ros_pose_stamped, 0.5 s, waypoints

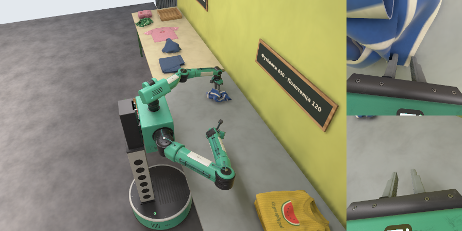R 493 -79 966, 49 58 -65, 77 -64 0, 29. L 738 598 822, 5 2 -100, -39 92 0, 27. Base. Camera -39 -1236 2297, 13 73 -68, 97 -23 -6
right_pose: {position: {x: 0.4928, y: -0.0794, z: 0.9658}, orientation: {x: -0.823, y: -0.385, z: -0.379, w: 0.178}}
right_gripper: {position: 0.0287}
left_pose: {position: {x: 0.7379, y: 0.5985, z: 0.8218}, orientation: {x: -0.197, y: 0.980, z: 0.004, w: 0.027}}
left_gripper: {position: 0.0275}
base: {forward: 0.0000, left: 0.0000, turn_left: 0.000}

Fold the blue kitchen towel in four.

right_pose: {position: {x: 0.4934, y: -0.0800, z: 0.9653}, orientation: {x: -0.823, y: -0.384, z: -0.379, w: 0.179}}
right_gripper: {position: 0.0292}
left_pose: {position: {x: 0.7406, y: 0.5970, z: 0.8161}, orientation: {x: -0.193, y: 0.981, z: 0.005, w: 0.026}}
